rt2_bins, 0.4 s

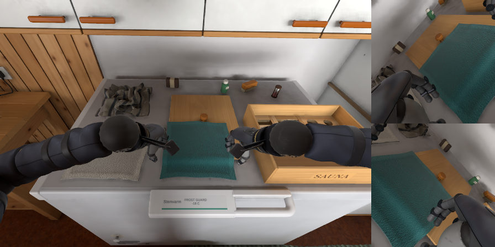R 445 -142 92, 1 0 -100, 95 30 1, 36, tips 15 21 124, 24 72 125, 6 72 125, -10 40 66, -21 39 60. L 450 103 95, 1 1 -100, -95 31 0, 36, tips 15 -21 124, 24 -72 125, 6 -73 125, -10 -40 66, -21 -39 60. Base. Head 0 45. Camera 132 24 541, 71 -1 -71, 0 -100 2

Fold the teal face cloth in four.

0 121 138 104 127 128 135 159 128 128 128 128 128 128 128 128 128 128 128 128 128 128 128 117 110 102 128 128 121 159 128 128 128 128 128 128 128 128 128 128 128 128 128 128 128 128 128 128 128 128
